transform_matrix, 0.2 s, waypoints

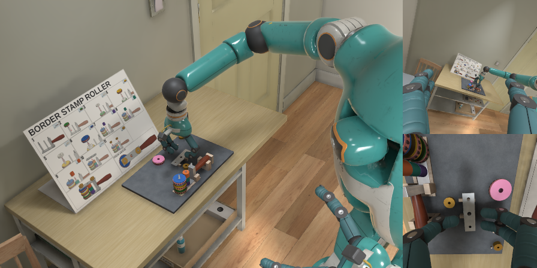R 384 -498 33, 1 0 -100, 57 -82 0, 34, tips 0 -26 129, 12 25 131, -12 25 131. L 389 162 392, 38 -92 -7, -83 -37 43, 126, tips 0 75 145, 12 -74 147, -12 -74 147. Base. Camera 689 583 993, -26 -74 -62, -93 37 -5
right matrix: 0.818 0.575 0.012 0.384 0.575 -0.818 0.003 -0.498 0.012 0.004 -1.000 0.033; gripper: 0.034; thumb: 0.000 -0.026 0.129; index: 0.012 0.025 0.131; middle: -0.012 0.025 0.131
left matrix: 0.419 -0.826 0.376 0.389 0.101 -0.369 -0.924 0.162 0.902 0.425 -0.071 0.392; gripper: 0.126; thumb: 0.000 0.075 0.145; index: 0.012 -0.074 0.147; middle: -0.012 -0.074 0.147
base: 0.000 0.000 0.000

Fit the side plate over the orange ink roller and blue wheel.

right matrix: 0.818 0.575 0.014 0.385 0.575 -0.818 0.002 -0.498 0.013 0.007 -1.000 0.020; gripper: 0.033
